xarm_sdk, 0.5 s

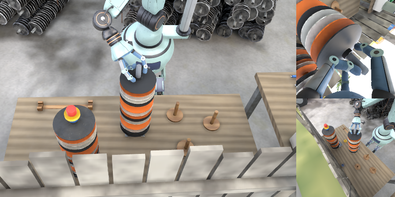R 434 -103 420, 59 53 -61, 46 40 79, 50, tips 0 28 102, 31 15 148, -32 16 148. Base. Camera 1224 -177 1335, -59 10 -80, 7 99 7
arm.set_servo_cartesian([433.7, -103.2, 419.7, 127.8, -0.4, 131.6])
arm.set_gripper_position(297)
arm.move_thumb(0.0, 28.2, 102.4)
arm.move_index(31.3, 15.4, 147.7)
arm.move_middle(-31.6, 15.6, 148.1)
base.move(0.0, 0.0, 0.0)

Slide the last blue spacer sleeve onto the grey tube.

arm.set_servo_cartesian([417.7, -117.4, 429.3, 127.8, -0.4, 131.6])
arm.set_gripper_position(318)
arm.move_thumb(0.0, 28.5, 101.7)
arm.move_index(32.5, 18.8, 146.4)
arm.move_middle(-32.4, 18.4, 147.3)
